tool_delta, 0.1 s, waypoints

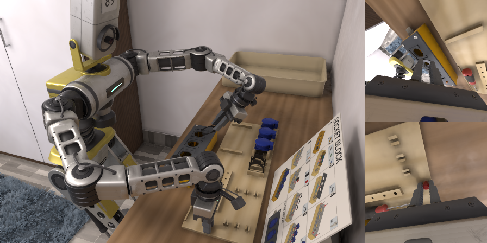R 46 682 575, 0 100 0, -37 0 -93, 16. L 104 592 959, -57 81 11, 25 30 -92, 18. Base. Camera 707, -2 51 86, 100 4 0

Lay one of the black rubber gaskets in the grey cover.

R500500500500500501484 L492487512510499549499 B500500500
